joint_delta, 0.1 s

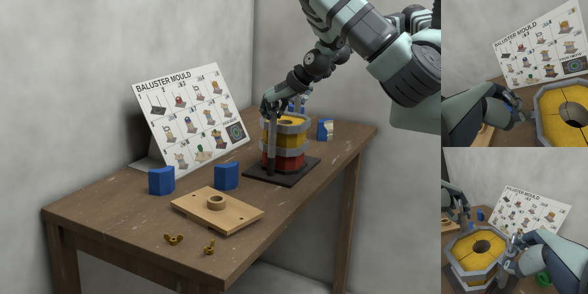R joints 113 66 59 127 26 6 -34, 448 -125 197, -12 58 -81, 98 22 2, 15, tips 12 25 104, 20 53 105, 5 53 105, -8 36 47. L joints 131 5 57 129 68 17 64, 447 50 198, 16 -27 -95, -87 -50 -1, 14, tips 12 -26 104, 20 -54 105, 5 -53 105, -8 -36 46. Torso joints 751. Base. Camera -103 1221 598, 49 -79 -36, -85 -53 0

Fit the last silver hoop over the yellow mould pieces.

R500500500500500499500503t500498500i500502500m500501500r500500500 L500501500501499501499503t500502500i500499500m500499500r500500500 B500500500
